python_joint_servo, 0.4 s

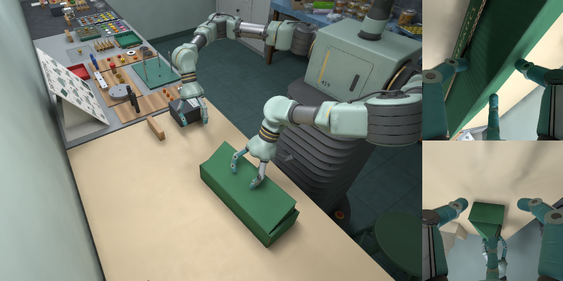R joints 88 66 -93 98 -88 74 32, 500 -300 136, 14 51 -85, -90 42 11, 86, tips 0 -51 147, 44 26 146, -44 26 147. L joints 109 11 -119 111 -128 77 145, 510 18 122, 41 2 -91, 42 89 20, 80, tips 0 47 147, 43 -26 147, -42 -22 147. Torso joints 323. Base. Camera 891 365 805, -39 -58 -72, -82 58 -2
right.servo_j([1.543, 1.161, -1.624, 1.719, -1.545, 1.297, 0.551])
right.gripper.move(0.086)
right.move_thumb(0.000, -0.051, 0.147)
right.move_index(0.044, 0.026, 0.146)
right.move_middle(-0.044, 0.026, 0.147)
left.servo_j([1.902, 0.193, -2.081, 1.929, -2.234, 1.340, 2.539])
left.gripper.move(0.080)
left.move_thumb(0.000, 0.047, 0.147)
left.move_index(0.043, -0.026, 0.147)
left.move_middle(-0.042, -0.022, 0.147)
torso.move(0.323)
base.move(0.000, 0.000, 0.000)

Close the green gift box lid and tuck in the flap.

right.gripper.move(0.087)
right.move_thumb(0.000, -0.051, 0.146)
right.move_middle(-0.045, 0.026, 0.147)
left.servo_j([1.850, 0.209, -2.005, 1.663, -1.807, 1.384, 2.084])
left.gripper.move(0.061)
left.move_thumb(0.000, 0.045, 0.147)
left.move_index(0.036, -0.021, 0.147)
left.move_middle(-0.034, -0.025, 0.146)
